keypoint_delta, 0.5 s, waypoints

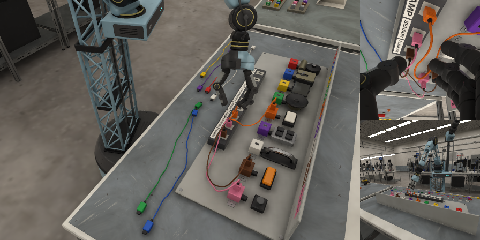R 192 620 750, -5 90 -44, 99 -3 -17, 34, tips 0 -33 176, 30 39 179, 0 24 178, -30 39 178. Base. Camera 773, 0 69 72, 100 0 0

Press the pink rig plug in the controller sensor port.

R527547492456490519452493481t500500500i500500500m500499499r500500500 B500500500
